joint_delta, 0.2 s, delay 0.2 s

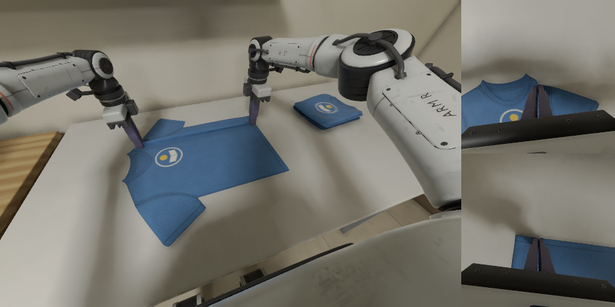R joints 102 20 -124 39 -60 81 -76, 636 -279 796, 0 0 -100, -100 0 0, 4. L joints 99 10 -113 38 113 -84 -64, 633 161 795, 0 0 -100, 100 0 0, 4. Torso joints 213. Base. Head -18 47. Camera 146 -24 1182, 65 -21 -73, -31 -95 0

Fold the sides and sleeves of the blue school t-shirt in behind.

R558535503578487497536497 L544527516556487491529496
